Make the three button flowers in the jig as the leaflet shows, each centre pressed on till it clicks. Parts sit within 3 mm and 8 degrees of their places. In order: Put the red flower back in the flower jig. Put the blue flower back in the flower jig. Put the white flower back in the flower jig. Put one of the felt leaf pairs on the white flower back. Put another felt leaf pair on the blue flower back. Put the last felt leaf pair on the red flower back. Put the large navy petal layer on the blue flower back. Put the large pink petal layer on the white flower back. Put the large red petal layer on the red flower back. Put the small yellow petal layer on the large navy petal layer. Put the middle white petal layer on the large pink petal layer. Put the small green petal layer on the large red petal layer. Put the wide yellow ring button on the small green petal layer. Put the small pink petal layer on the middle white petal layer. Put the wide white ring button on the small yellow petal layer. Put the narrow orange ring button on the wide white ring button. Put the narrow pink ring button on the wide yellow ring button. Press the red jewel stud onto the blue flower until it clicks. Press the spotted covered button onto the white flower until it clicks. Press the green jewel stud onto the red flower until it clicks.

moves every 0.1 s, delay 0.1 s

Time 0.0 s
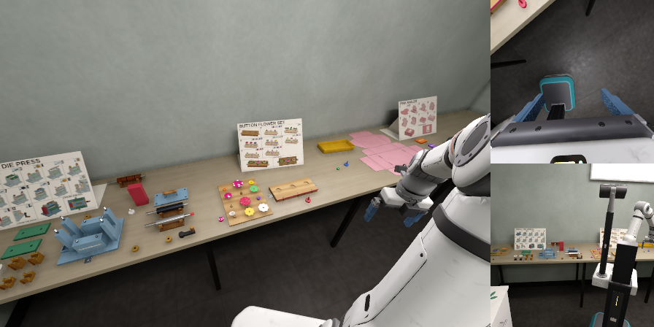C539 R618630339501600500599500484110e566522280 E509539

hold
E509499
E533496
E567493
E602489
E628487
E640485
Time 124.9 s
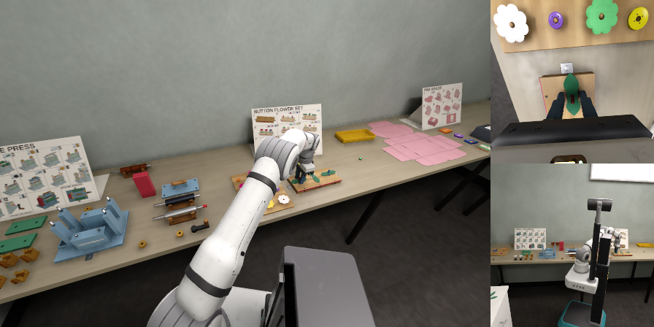C539 R570663418500600500468500595030e523572345 E418539

R499472500
R494456500
R485451499499501500538
R467455497
R448467493
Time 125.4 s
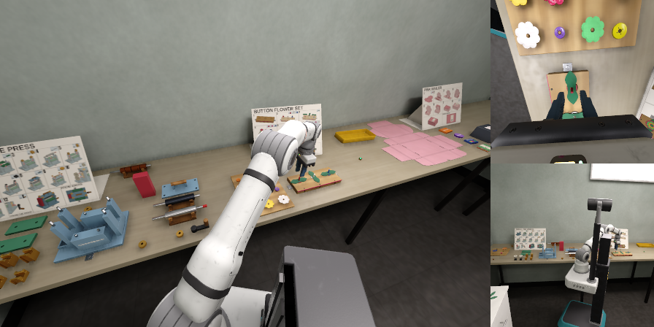C539 R566646418500600500469500595032e517561341 E418539

R435481491500501500500
R430489491
R429494491
R429495492500501501500
R429495491
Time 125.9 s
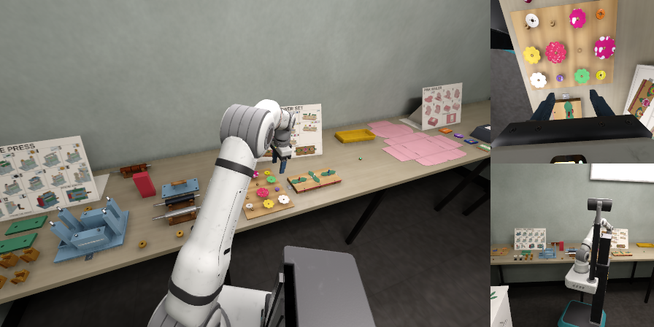C539 R533638413501600500470500595068e498543333 E418539

R430495491499501501500
R430495491499501500500
R429495492500501500500
R429495492500501500500
R430495491500501501500
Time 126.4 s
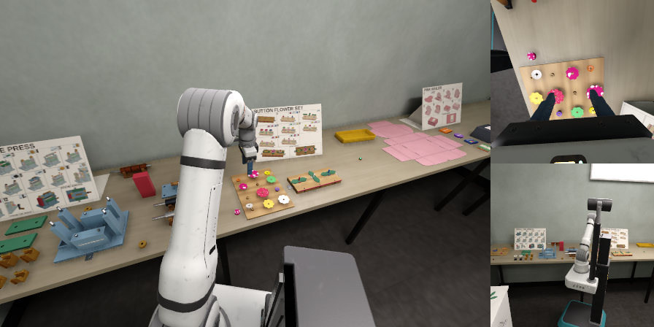C539 R497636409501600500472500596068e482535326 E418539

R430495491499501501500
R429495492500501501500
R429495492500501500500
R430495492500501500500
R430495492
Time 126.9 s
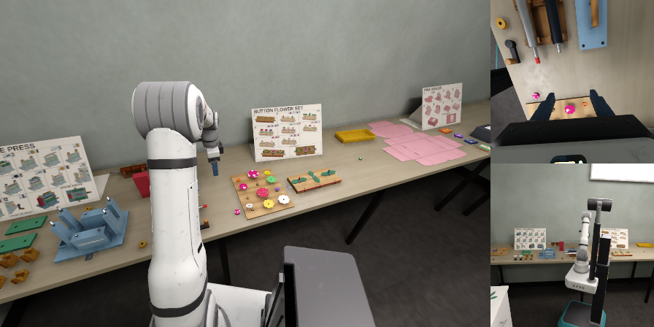C539 R461633404501600500473500596068e467532322 E418539

R430496492500501501500
R429496492
R429495491500502501500
R429495491
R430495492
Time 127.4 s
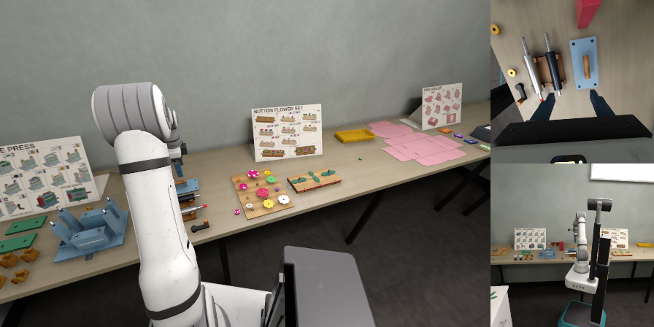C539 R426631400500600500476500597068e453533321 E418539

R430495492
R430495492499501500500
R429496492
R430498492500501501500
R433505492500501501500
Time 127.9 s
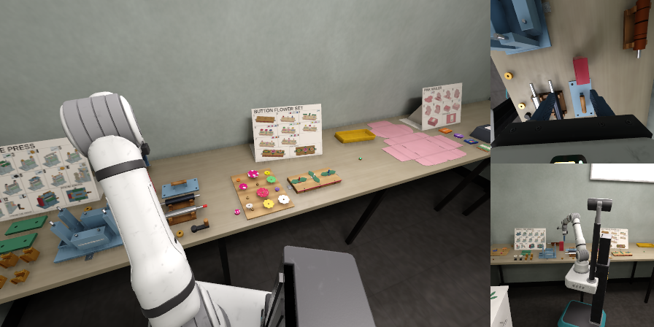C539 R390628395501600499477501597068e437541323 E418539

R439513492
R458521495500501500500
R479523498
R495515500
hold
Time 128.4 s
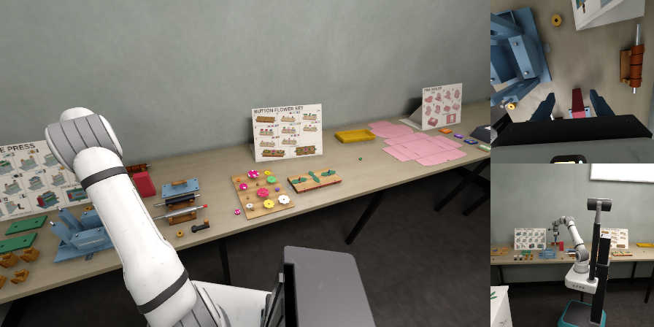C539 R368636393501600500478501598068e425550326 E418539

hold
hold
hold
hold
R499500499 B502500500
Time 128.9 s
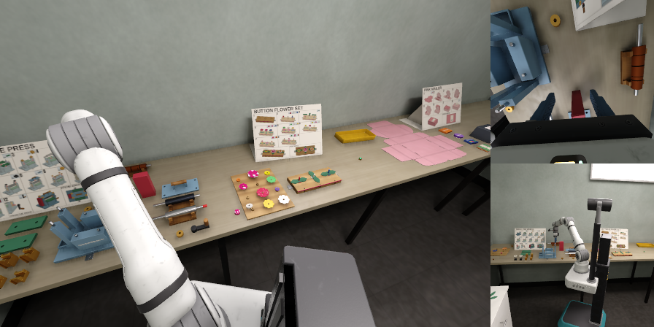C539 R368637393500600500478500598068e425550326 E418539

B506500503
R499500499 B513500507
B521500513
B529501521
R498501499 B535501528
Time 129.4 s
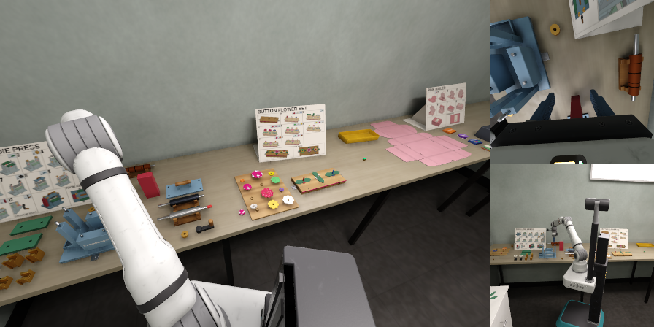C539 R368637392500600500478500598068e425550326 E418539

B541502532
B545502534
B549503536
B552503537
B554504537
